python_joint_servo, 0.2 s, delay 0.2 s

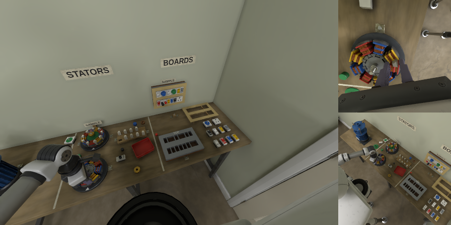R joints -103 92 98 124 93 82 48, 542 261 58, 1 1 -100, -94 -35 -2, 24. Torso joints 623. Base. Camera 249 -26 640, 69 -23 -68, -32 -95 0
arm.servo_j([-1.793, 1.609, 1.711, 2.172, 1.629, 1.423, 0.832])
arm.gripper.move(0.024)
torso.move(0.623)
base.move(0.000, 0.000, 0.000)

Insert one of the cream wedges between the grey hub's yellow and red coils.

arm.servo_j([-1.792, 1.627, 1.682, 2.175, 1.598, 1.436, 0.835])
